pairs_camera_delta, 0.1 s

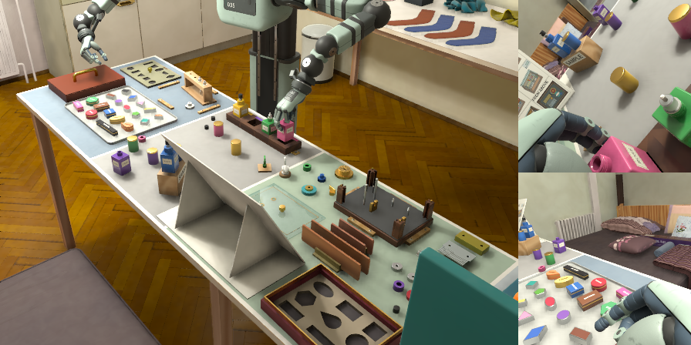R -601 -429 2124, 74 67 5, -42 52 -75, 14, tips 12 21 104, 13 58 106, 5 37 62, -9 34 55. L 84 -153 1775, 1 83 55, 77 -36 53, 34, tips 12 -16 104, 20 -62 105, 5 -62 106, -8 -36 47. Base. Camera 942, 0 -83 -56

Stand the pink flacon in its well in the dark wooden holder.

R: position x=+0 y=+0 z=+0 grip=-1 thumb thumb_x=+0 thumb_y=+0 thumb_z=+0 index index_x=-1 index_y=-1 index_z=-1 middle middle_x=+0 middle_y=+0 middle_z=+0 ring ring_x=+0 ring_y=+0 ring_z=+0 | L: position x=+1 y=+7 z=+3 grip=-15 thumb thumb_x=+2 thumb_y=-21 thumb_z=-5 index index_x=-1 index_y=+11 index_z=-2 middle middle_x=+0 middle_y=+11 middle_z=-3 ring ring_x=+0 ring_y=+0 ring_z=+0 | base forward=+0 left=+0 turn_left=+0.0
